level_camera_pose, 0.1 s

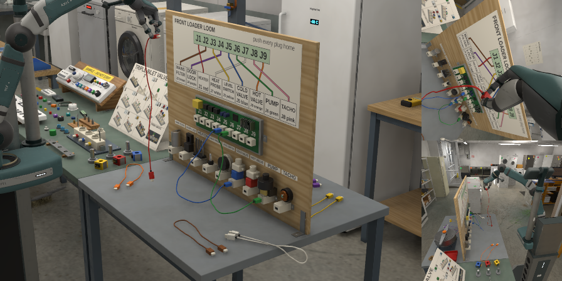R -197 383 2223, 34 90 -29, 67 -1 74, 5, tips 18 32 125, 19 59 126, 7 45 62. Base. Camera 995, 0 33 94, 100 1 0
R451596806534590471567499574005t500500500i500500500m500500500 B500500500

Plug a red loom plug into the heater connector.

R450596808538587469561502579000t502518494i501481492
